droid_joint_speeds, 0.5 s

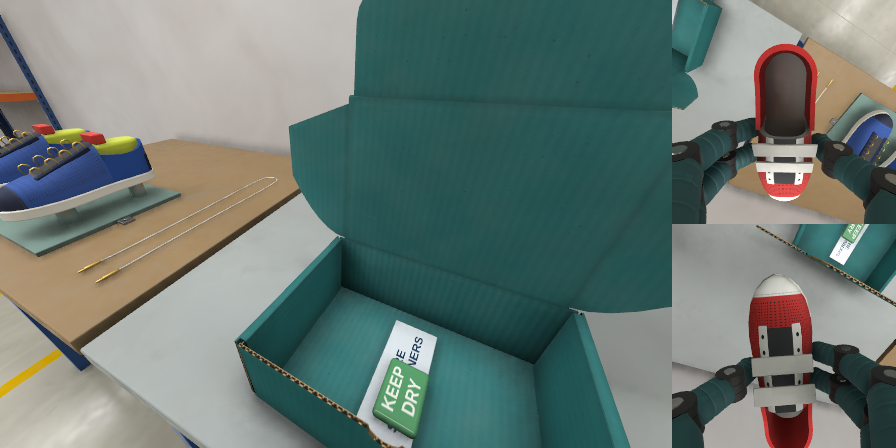R joints 99 77 -53 107 104 -105 -33, 429 -256 1188, 21 0 -98, 0 100 0, 37, tips 0 -28 145, 12 27 147, -12 25 146. L joints 101 77 -55 107 104 -105 -34, 430 255 1189, 20 1 -98, 0 100 1, 37, tips 0 28 146, 12 -25 147, -12 -27 147. Torso joints 483. Base. Head 0 32. Camera 198 0 1061, 85 0 -52, 0 -100 0

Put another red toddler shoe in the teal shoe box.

[0.01, -0.01, 0.00, 0.01, 0.00, 0.00, 0.02, 0.83, 0.000, 0.000, 0.000, 0.000, 0.000, 0.000, 0.000, 0.000, 0.000, -0.01, 0.02, 0.01, 0.01, 0.01, 0.00, -0.01, 0.82, 0.000, 0.000, 0.000, 0.000, 0.000, 0.000, 0.000, 0.000, 0.000, 0.000, -0.037, 0.041, -0.148, 0.00, 0.00]
